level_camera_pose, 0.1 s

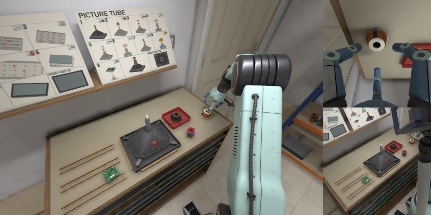R 311 555 634, -13 97 19, -99 -12 -5, 74, tips 0 -45 146, 39 22 146, -39 23 146. Base. Camera 662, 0 67 74, 100 0 0
R578639408487597519401488495074t500500500i500500500m500500500 B500500500

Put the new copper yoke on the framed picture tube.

R579639409488597519401488495074
